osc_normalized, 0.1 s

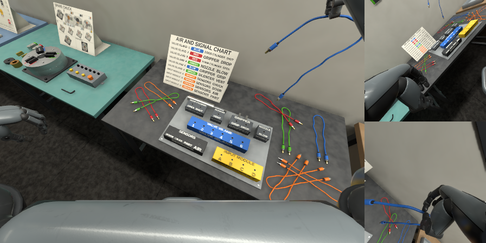R 607 -440 526, -17 -30 -94, 86 -51 1, 0, tips 17 36 107, 24 53 110, 6 45 64, -14 43 56. L 334 472 307, 0 0 -100, -76 65 1, 24, tips 17 -26 124, 25 -67 125, 6 -67 124, -14 -68 121. Base. Head 0 57. Camera 120 0 714, 54 0 -84, 0 -100 0

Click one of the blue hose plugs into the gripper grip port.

[0.000, 0.000, 0.000, 0.000, 0.000, 0.000, 1.00, 0.000, 0.000, 0.000, 0.000, 0.000, 0.000, 0.000, 0.000, 0.000, 0.000, 0.000, 0.000, 0.000, 0.000, 0.000, 0.000, 0.000, 0.000, 0.50, 0.000, 0.000, 0.000, 0.000, 0.000, 0.000, 0.000, 0.000, 0.000, 0.000, 0.000, 0.000, 0.000, 0.000, 0.000, 0.000, 0.000]
